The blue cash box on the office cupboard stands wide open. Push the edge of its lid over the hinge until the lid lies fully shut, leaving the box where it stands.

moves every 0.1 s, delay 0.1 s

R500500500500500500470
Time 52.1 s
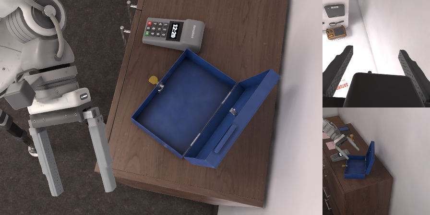C574 R472627255522542412593465506080e398547340

R505503503502500499500
R513509509505501496500
R524515516508502493500
R533519522511503491500
R538521527513504490500
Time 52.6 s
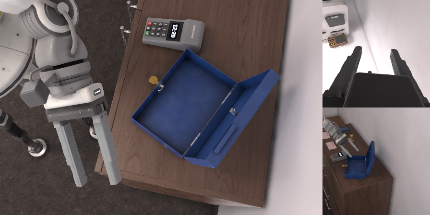C574 R480632261523549416590457500050e402549339

R541523531514504489500
R542524532514504489500
R543524532514504488500
R542524531515504488500
R543525531515504488500
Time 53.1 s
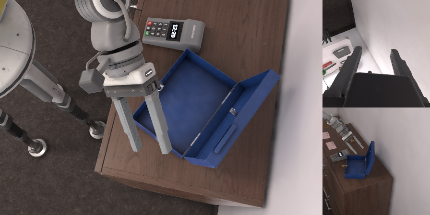C574 R501644276528563428580443481050e415554336

R543526528515504488500
R544528526515504488500
R542529521514504488500
R538528517513503489500
R532524512510502491500
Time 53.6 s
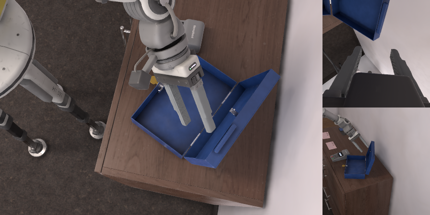C574 R522658288537573442565435461050e429563333

R524518507508502493500
R515512504505501496500
hold
hold
hold
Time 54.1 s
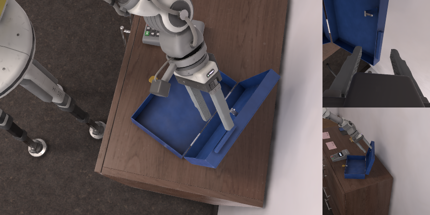C574 R529663290541574447560435455050e433567332

hold
R504507494
R508515489
R512524483
R514528481500500499500e518522487
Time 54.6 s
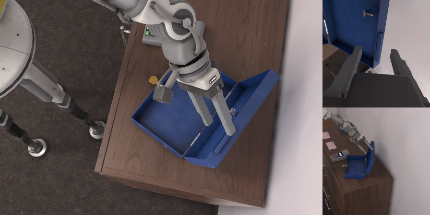C574 R532668287541575447561435455050e437571330

R512531481
R508529484
R499517495499500499500
R490504506
R484495513
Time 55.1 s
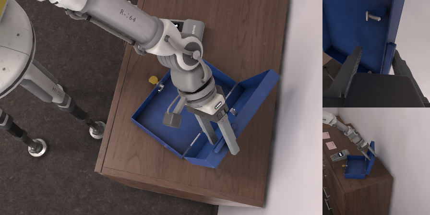C574 R533678281542573446559433455051e442577328

R481495515500500499500
R479495516
R477496518500499499500
R474497521500499499500
R471498523499500499500
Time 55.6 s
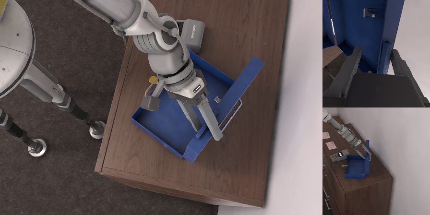C574 R523676289544572446558432456050e436569334

R468501526499500498500
R466504527499500498500
R465509526499500498500
R466515526498500498500
R469521524498500498500
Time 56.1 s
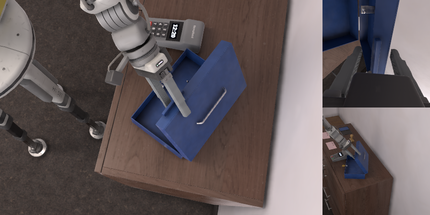C574 R507679302547569445556428458051e431563341

R471526522499500497500
R475531520499500497500
R478535517499500498500
R483535514499500498500
R487533511499500498500
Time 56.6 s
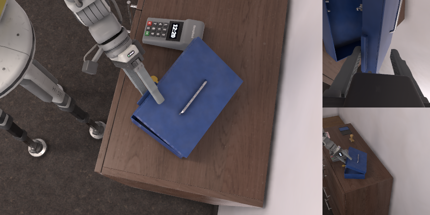C574 R495694312550566443553425460050e440570342

R491529508
R494524505499499499500
R496516502
R498510501
R499506501
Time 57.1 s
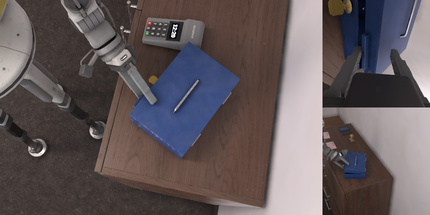C574 R492705314552564443552424461050e448580341

R500504500
R500503500
R500502500
R500502500
R499502500
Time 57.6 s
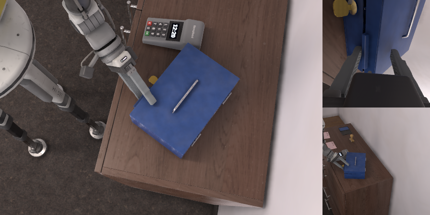C574 R492707314552564443552424461050e449581341

R499502501
R499502500
R500502500
R500502500
R500502500
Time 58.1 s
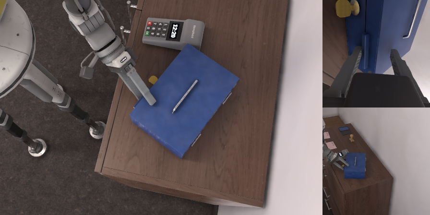C574 R491708314552564443552424461050e450582341

hold
hold
R495494505500500499530
R490487511
R485476517
R484469518
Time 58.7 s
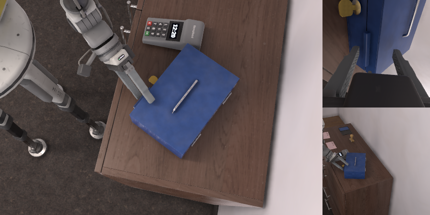C574 R489705317552563443551423461073e447578343

R485465516
R488466513
R492471510
R495478506
R497488503
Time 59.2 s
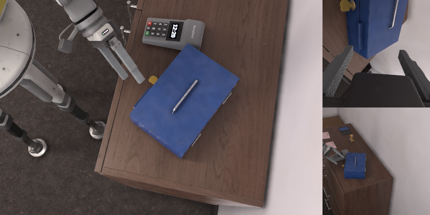C574 R483689324552563443551423461080e434564348

hold
R500500500
hold
hold
hold
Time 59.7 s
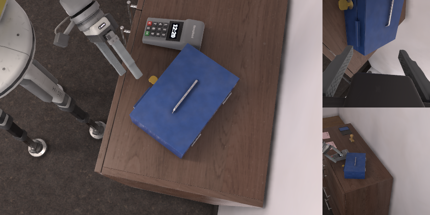C574 R482687325552563443551423461080e432563348

hold
hold
hold
hold
hold
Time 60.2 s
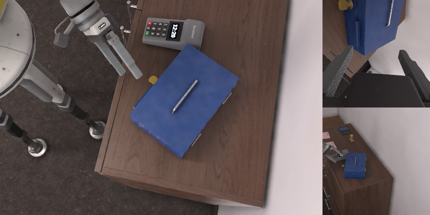C574 R482687325552563443551423461080e432564348

done
